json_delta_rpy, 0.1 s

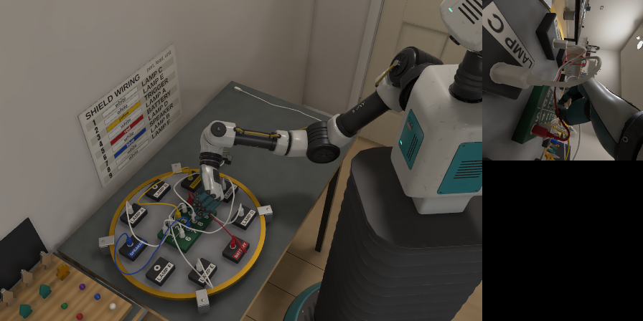R 560 -118 91, 65 47 -59, -58 82 1, 0, tips 16 36 124, 17 58 126, 7 45 62, -10 43 56, -22 42 51. Base. Camera 484 681 1142, -5 -69 -72, -100 7 0

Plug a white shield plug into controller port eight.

{"arm": {"position": {"x": -0.2, "y": -0.4, "z": -1.4}, "thumb": {"thumb_x": 0.0, "thumb_y": 2.1, "thumb_z": -1.1}, "index": {"index_x": 0.0, "index_y": -2.4, "index_z": -1.9}}}
